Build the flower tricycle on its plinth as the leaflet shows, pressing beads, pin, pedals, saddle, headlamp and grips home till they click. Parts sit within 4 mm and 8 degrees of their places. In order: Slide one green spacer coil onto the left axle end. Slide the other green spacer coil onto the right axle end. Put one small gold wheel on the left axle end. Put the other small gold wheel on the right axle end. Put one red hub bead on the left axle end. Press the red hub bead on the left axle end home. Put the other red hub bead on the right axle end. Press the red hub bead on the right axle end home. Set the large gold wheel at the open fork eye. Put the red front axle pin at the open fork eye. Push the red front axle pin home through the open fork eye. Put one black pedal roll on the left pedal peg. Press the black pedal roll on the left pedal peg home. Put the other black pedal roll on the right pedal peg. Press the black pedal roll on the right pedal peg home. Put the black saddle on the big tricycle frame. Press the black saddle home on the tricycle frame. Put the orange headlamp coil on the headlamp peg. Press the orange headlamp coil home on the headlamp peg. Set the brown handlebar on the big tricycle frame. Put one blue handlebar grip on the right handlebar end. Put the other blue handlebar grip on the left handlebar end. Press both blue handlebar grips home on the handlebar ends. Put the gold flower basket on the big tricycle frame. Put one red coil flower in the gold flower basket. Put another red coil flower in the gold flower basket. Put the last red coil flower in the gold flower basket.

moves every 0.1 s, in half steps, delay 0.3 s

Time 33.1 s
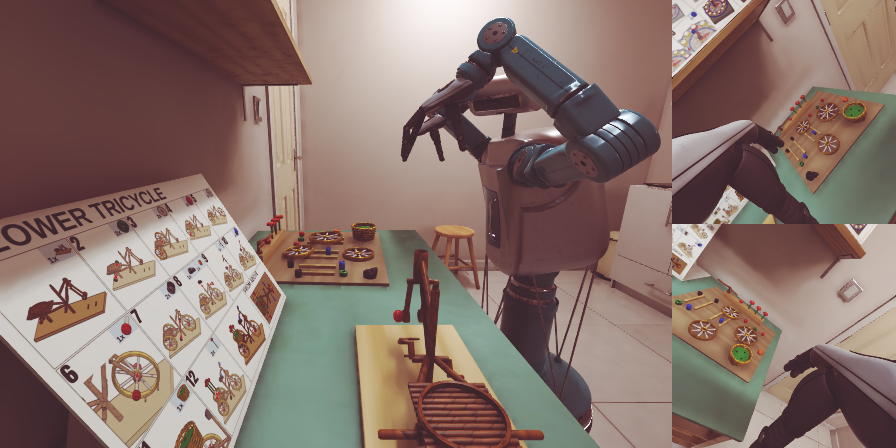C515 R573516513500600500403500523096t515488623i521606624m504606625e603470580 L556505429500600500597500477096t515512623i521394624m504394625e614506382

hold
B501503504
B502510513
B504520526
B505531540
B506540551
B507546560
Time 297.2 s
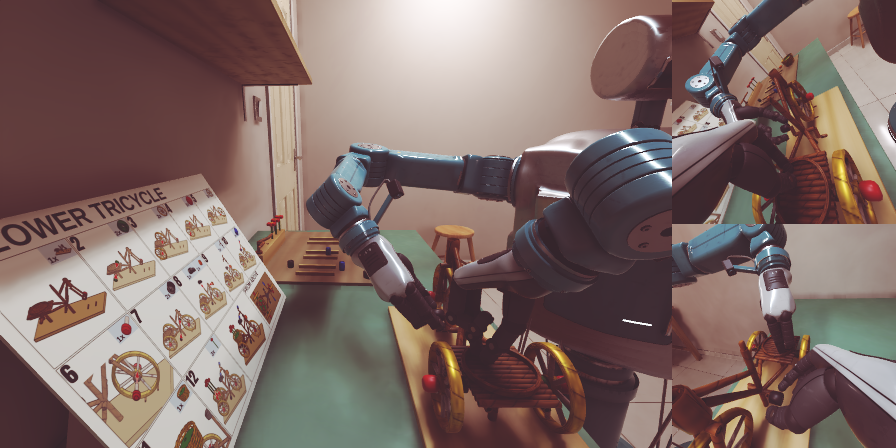C515 R535562350569572510496517402014t515527624i515568626m507543574e519516437 L542560326499600501548501412000t514461624i517446626m506456574e620521305

Rt500499500i500499500 Lt506506502
Rt501504500i501494500 Li497486503
Lt505507502
Rt500504500i500494500 Li497486503
Rt500503500i500494500 Li497485503
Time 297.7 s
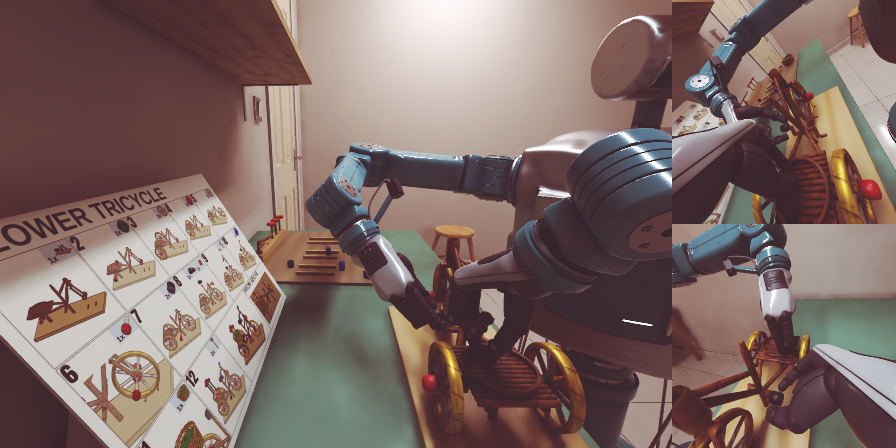C515 R535562350569572509496517402014t515527624i515567626m507543574e519516437 L542560326499600501548501412000t516461624i516445625m506456574e620521305

Rt500503500i501494500 Lt504507502
Rt500503500i500499499
Rt500499500i501496499 Lt503508502
Rt501507498i502488496m500500499 Li497484503
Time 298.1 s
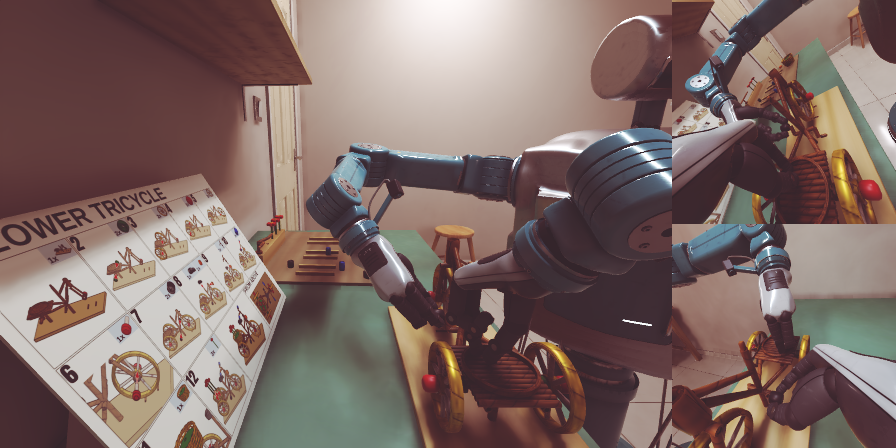C515 R535562350569572509496517402006t515531624i515561627m507543574e519516437 L542560326499600501548501412000t517461624i516445625m506456574e620521305

Rt501514495i503481493m500500497
Rt502519494i504477491 Lt502508502
Rm500500497 Li497483502
R494502499i501478491m500500497 Lt501508502
Rt502518494m500500497
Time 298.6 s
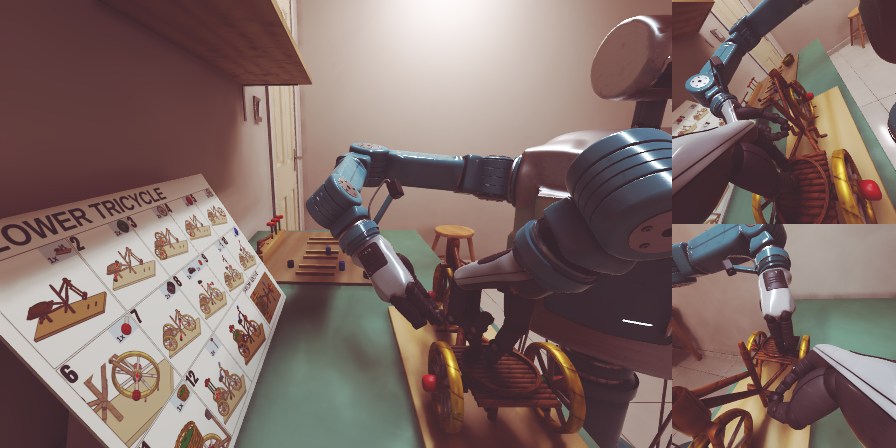C515 R535562349569572509496517402003t516533624i519559626m507544572e519516437 L542560326499600501548501412000t517462624i516445625m506456574e620521305

R493506501t503518493m500500497 Lt500509502
R491508500t502517494i492488495m500500497 Lt500510502
hold
Ri494485493m500500497 Lt499511502
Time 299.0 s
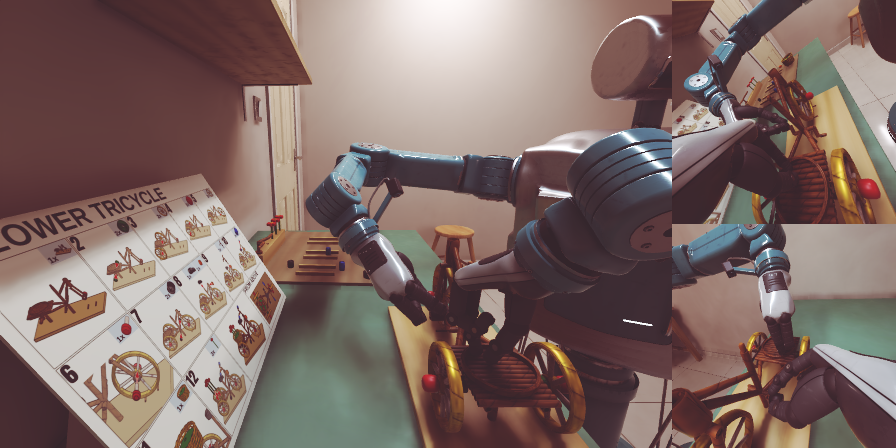C515 R535561350569572509496517402000t514534624i527550624m507544569e519516437 L542560326499600501548501412000t517461624i516443625m506456574e620521305

Rt500510497m500500497 Li497485503
Rt500512496i502488495
R490518502i502491496m500501499 L496532498t498510503
R492510498t501507497i500500499m500500502 L495532498
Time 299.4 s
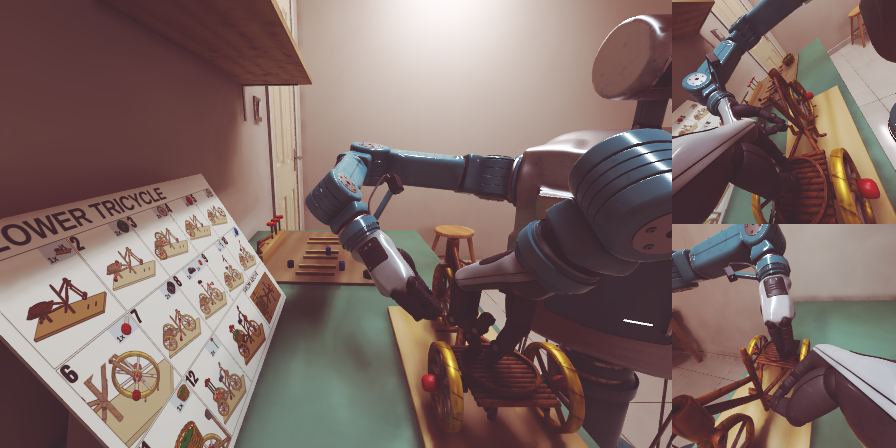C515 R535560349569571509496516401000t517539623i517547623m507544565e519515437 L542560326499600501549501413000t517461623i516443625m506456574e620521305

R488510497t500498500i498513503m500500506 L493532497t497510503
R481512498t500492501i497522504m500498508
R477514498t500492501i497522504m499499507 L497532497
R478512499m500500502 L499532497t496511502
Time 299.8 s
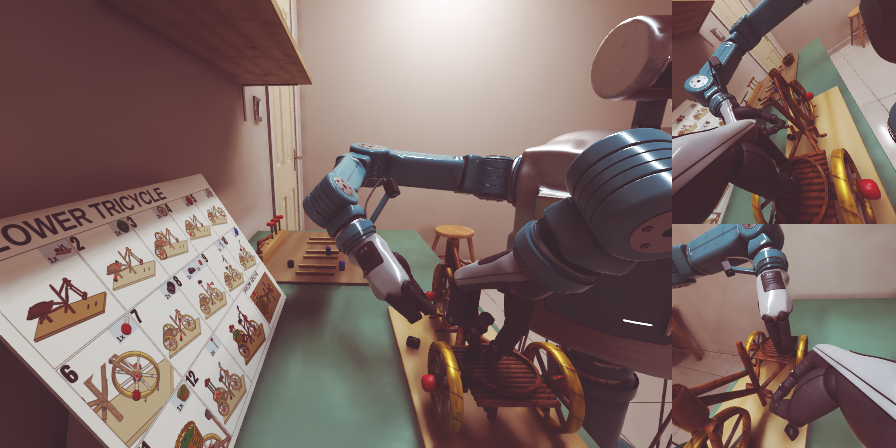C515 R533562350569572509496517402000t515536623i518544621m507544565e519516437 L542560326499600501548501413000t517461624i516444625m506456574e620521305

R485508500i499504500m500500502 L499532497i497484503
R492504498i500501500m500501502 Lt496511502i497485503
R495504498 Lt495511502
Lt495511502
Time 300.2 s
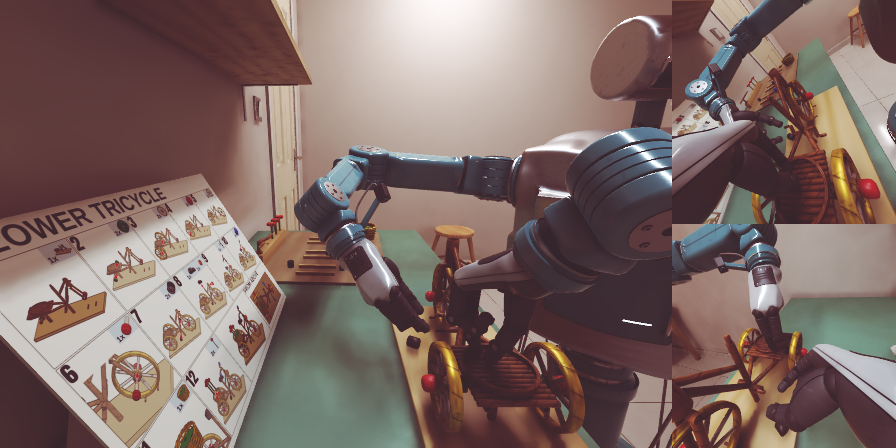C515 R530564350569572509496517402011t515528624i515566625m506543572e519517436 L542560326499600501548501413000t517461624i516443625m506456574e620521305

Li497485503
R501502498
R505502498 L497534497t495510502
R512504497 L493534497i497485503
R515504496 L491534496
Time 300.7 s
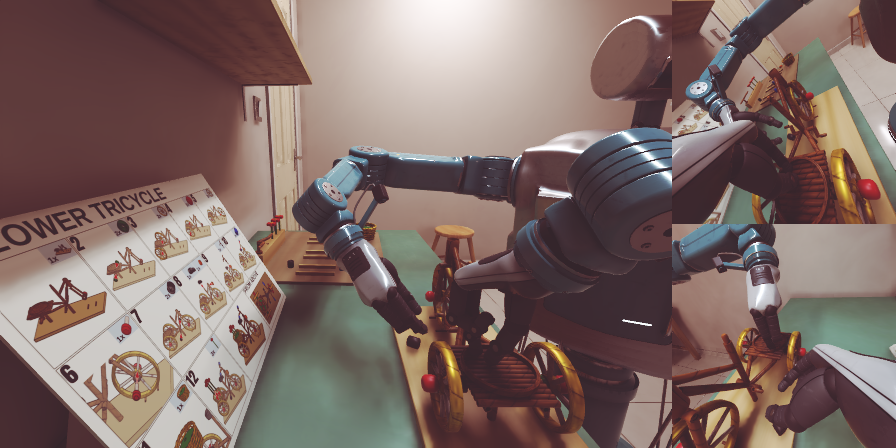C515 R529564350569572510496517402013t515527624i515567625m506544574e519517436 L542560326499600501549501413000t516462624i516444625m506456574e620521304

R512504497
R507504499 Lt495508501
R501504498 Lt495507501
Li497483502
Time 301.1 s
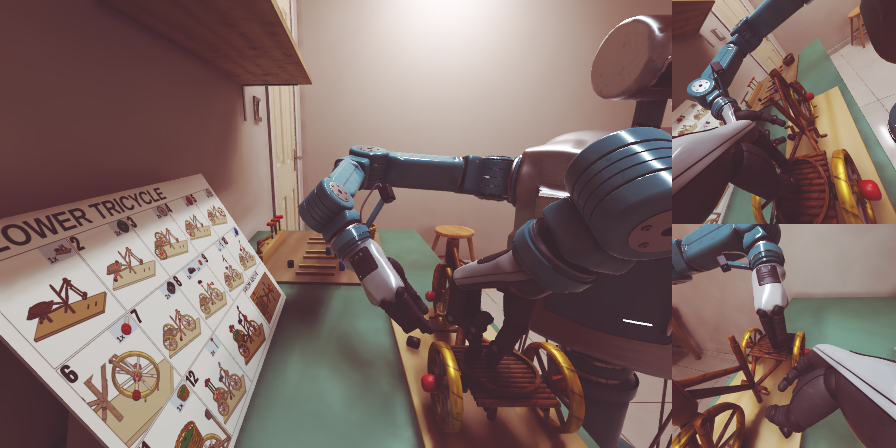C515 R532564350569572509496517402013t515527624i515567625m506544574e519517437 L542560326499600501548501413000t516464625i516445626m506456574e620521305

Lt495506501
Lt495505501i497483501
Rt500501500 Li497483501
Rt500506500i500495500 Lt495505501i497482500
